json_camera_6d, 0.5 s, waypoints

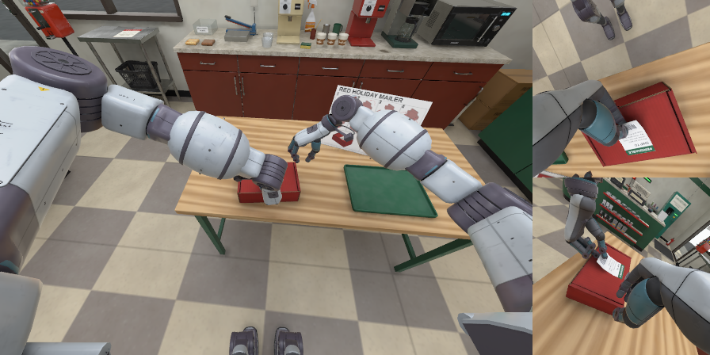R 155 -81 787, 0 61 79, -100 -6 5, 24, tips 21 36 153, 30 80 155, 6 81 155. L 8 24 759, -5 -34 94, -25 -91 -34, 0, tips 22 -46 152, 25 -62 154, 9 -56 78. Base. Head 0 52. Camera 714, 0 -62 -79
{"right": {"position": [0.155, -0.081, 0.787], "rotation": [-0.076, 0.787, -0.613, -0.997, -0.058, 0.050], "gripper": 0.024, "thumb": [0.021, 0.036, 0.153], "index": [0.030, 0.080, 0.155], "middle": [0.006, 0.081, 0.155]}, "left": {"position": [0.008, 0.024, 0.759], "rotation": [-0.968, 0.249, 0.041, -0.248, -0.908, -0.337], "gripper": 0.000, "thumb": [0.022, -0.046, 0.152], "index": [0.025, -0.062, 0.154], "middle": [0.009, -0.056, 0.078]}, "base": [0.000, 0.000, 0.000], "head": [0.001, 0.908]}

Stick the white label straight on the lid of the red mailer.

{"right": {"position": [0.144, -0.079, 0.787], "rotation": [-0.076, 0.786, -0.613, -0.997, -0.058, 0.050], "gripper": 0.024, "thumb": [0.022, 0.035, 0.153], "index": [0.030, 0.081, 0.154], "middle": [0.006, 0.081, 0.154]}, "left": {"position": [0.008, 0.024, 0.759], "rotation": [-0.968, 0.250, 0.041, -0.249, -0.909, -0.335], "gripper": 0.000, "thumb": [0.024, -0.056, 0.149], "index": [0.026, -0.053, 0.151], "middle": [0.009, -0.056, 0.079]}, "base": [0.000, 0.000, 0.000], "head": [0.002, 0.908]}
